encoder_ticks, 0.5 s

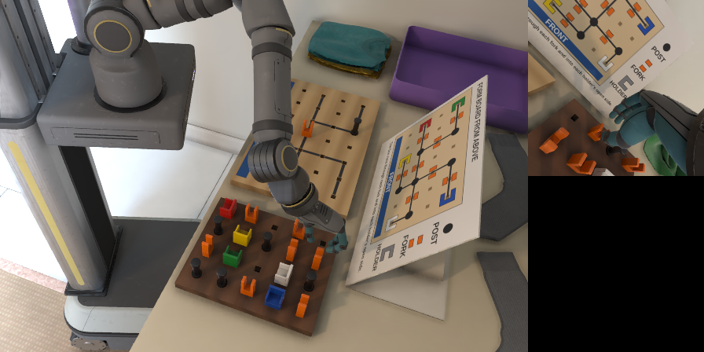R joints -4 65 -61 104 114 52 -94, 453 -295 853, 0 0 -100, 94 -34 0, 25, tips 13 21 105, 18 58 106, 3 58 105. Torso joints 578. Base. Camera 304 -762 1573, 4 65 -76, 100 0 6
2003,2791,1358,3230,3346,2641,976,25,13,21,105,18,58,106,3,58,105,578,0,0,2048

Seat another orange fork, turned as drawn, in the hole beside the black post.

2013,2797,1362,3221,3349,2641,973,25,12,21,105,18,59,106,3,58,105,578,0,0,2048
